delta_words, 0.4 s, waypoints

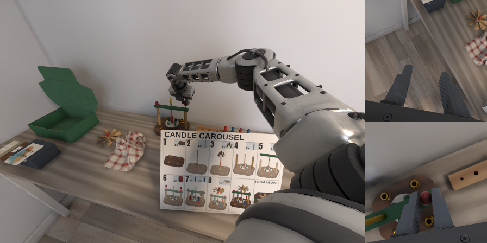R 16 347 629, 21 87 46, 91 0 -41, 17. L -425 128 25, -33 83 45, 81 0 59, 40. Base. Head -36 37. Camera 560, 0 61 80, 100 0 0

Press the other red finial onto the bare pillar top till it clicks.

R down 13 close 17 L right 0 B500500500 E500500
